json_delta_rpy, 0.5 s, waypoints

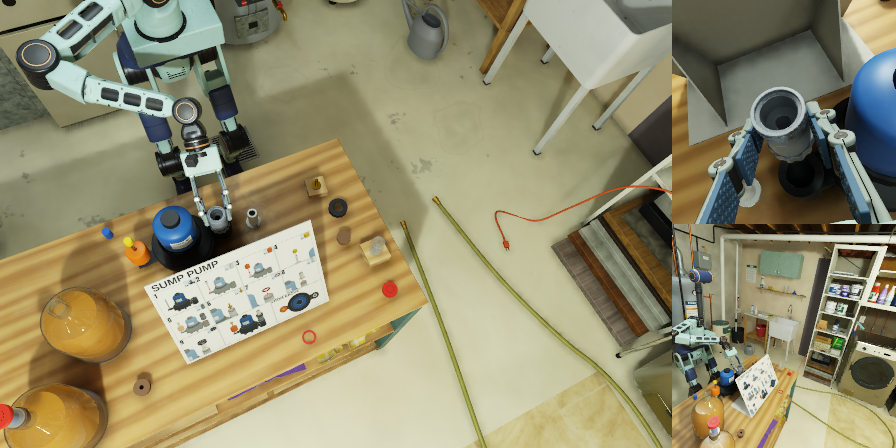R 632 -66 161, 76 -10 -65, -14 -99 0, 47. Base. Camera 1235 -111 1388, -33 24 -91, 44 90 8

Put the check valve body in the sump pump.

{"arm": {"position": {"x": -31.2, "y": 5.5, "z": -14.6}, "rotation": {"roll": -0.1, "pitch": -0.2, "yaw": 0.2}, "grip": 0.27}, "base": {"forward": -0.4, "left": 0.0, "turn_left": 0.0}}
